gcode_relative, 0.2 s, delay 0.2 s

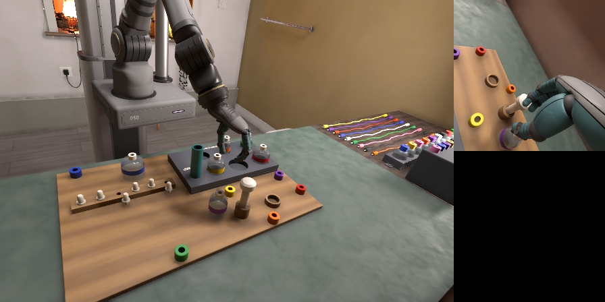R 568 34 890, -1 1 -100, 93 38 0, 29, tips 13 19 105, 18 60 105, 4 60 105. Base. Camera 919 -292 1177, -64 57 -51, 60 79 13

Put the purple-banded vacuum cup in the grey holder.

G91 G1 X2.3 Y-3.1 Z-17.4 A0.0 B0.1 C-0.3 S29.2
